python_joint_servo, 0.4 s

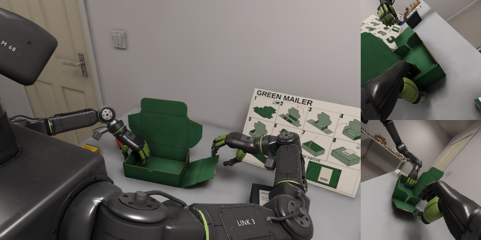R joints 58 38 -49 55 129 -83 -85, 544 -189 946, -1 55 -84, 3 84 55, 36, tips 15 22 123, 21 72 125, 4 74 125, -13 75 121, -28 77 109. L joints 55 41 -63 83 93 -62 -50, 502 147 837, 0 -2 -100, -19 98 -2, 39, tips 15 -21 124, 21 -76 125, 4 -73 125, -12 -74 122, -28 -75 109. Torso joints 424. Base. Camera -121 -380 1488, 77 40 -50, 45 -89 -1
right.servo_j([1.010, 0.668, -0.848, 0.962, 2.244, -1.448, -1.482])
right.gripper.move(0.036)
right.move_thumb(0.015, 0.022, 0.123)
right.move_index(0.021, 0.072, 0.125)
right.move_middle(0.004, 0.074, 0.125)
right.move_ring(-0.013, 0.075, 0.121)
right.move_little(-0.028, 0.077, 0.109)
left.servo_j([0.957, 0.717, -1.106, 1.451, 1.617, -1.085, -0.880])
left.gripper.move(0.039)
left.move_thumb(0.015, -0.021, 0.124)
left.move_index(0.021, -0.076, 0.125)
left.move_middle(0.004, -0.073, 0.125)
left.move_ring(-0.012, -0.074, 0.122)
left.move_little(-0.028, -0.075, 0.109)
torso.move(0.424)
base.move(0.000, 0.000, 0.000)

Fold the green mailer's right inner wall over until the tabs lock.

right.servo_j([0.980, 0.612, -0.819, 0.745, 2.238, -1.522, -1.667])
right.gripper.move(0.041)
right.move_thumb(0.015, 0.019, 0.124)
right.move_index(0.021, 0.075, 0.125)
right.move_middle(0.004, 0.075, 0.125)
left.servo_j([0.952, 0.705, -1.123, 1.431, 1.596, -1.085, -0.878])
left.gripper.move(0.044)
left.move_index(0.021, -0.083, 0.126)
left.move_middle(0.003, -0.077, 0.126)
